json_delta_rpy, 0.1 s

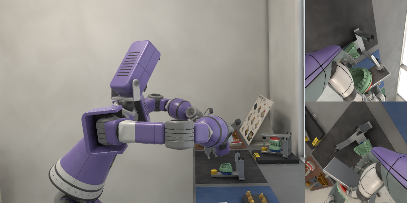R 504 87 169, -23 97 -1, 25 5 -97, 38, tips 17 21 124, 20 74 125, 4 73 125, -12 73 121. L 495 130 169, 25 -97 3, -25 -3 97, 86, tips 16 2 125, 21 -98 126, 4 -100 126, -12 -94 122. Base. Camera 401 -1424 558, -12 99 -12, 99 11 -6

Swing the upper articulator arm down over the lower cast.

{"right": {"rotation": {"roll": -0.3, "pitch": -1.0, "yaw": 0.0}, "grip": 0.24, "thumb": {"thumb_x": -1.6, "thumb_y": 0.8, "thumb_z": 0.1}}, "left": {"position": {"x": -3.6, "y": 9.8, "z": -0.6}, "grip": 0.91, "middle": {"middle_x": 0.0, "middle_y": 1.4, "middle_z": 0.0}, "ring": {"ring_x": -0.1, "ring_y": 2.2, "ring_z": 0.8}}}
